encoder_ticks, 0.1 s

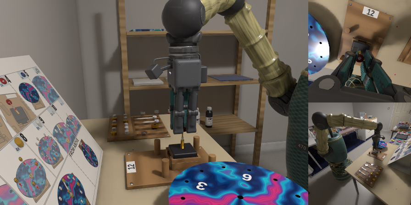R joints 144 3 49 84 -29 -75 56, 709 134 106, -1 0 -100, -10 -100 1, 18. Torso joints 246. Camera 889 598 284, -23 -94 -25, -97 24 -2
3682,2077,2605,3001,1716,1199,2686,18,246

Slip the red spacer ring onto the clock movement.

3681,2077,2604,3001,1716,1200,2686,15,246
